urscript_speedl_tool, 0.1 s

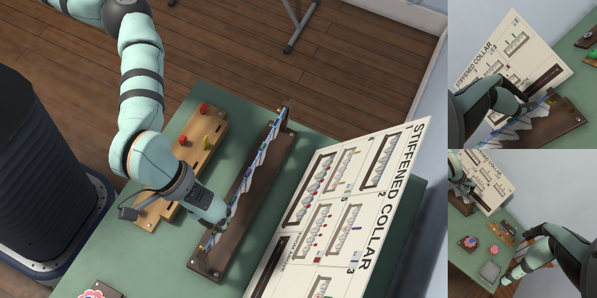R -358 521 75, 0 100 0, 88 0 -48, 81, tips 13 -10 103, 18 89 104, 3 90 105. L -18 767 246, 11 99 -6, -93 13 36, 0, tips 12 -30 105, 13 -48 106, 6 -37 53. Camera 904, 0 89 46, 100 0 0

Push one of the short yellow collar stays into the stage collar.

speedl(in_tool([0.000, 0.000, 0.000, 0.00, 0.00, 0.00]), a=5) # right
rq_move(0) # right
set_thumb([0.000, 0.000, 0.000]) # right
set_index([0.000, 0.000, 0.000]) # right
set_middle([0.000, 0.000, 0.000]) # right
speedl(in_tool([-0.005, 0.036, -0.023, 0.07, 0.01, 0.00]), a=5) # left
rq_move(231) # left
set_thumb([0.000, 0.000, 0.000]) # left
set_index([0.000, 0.000, 0.000]) # left
set_middle([0.000, 0.000, 0.012]) # left
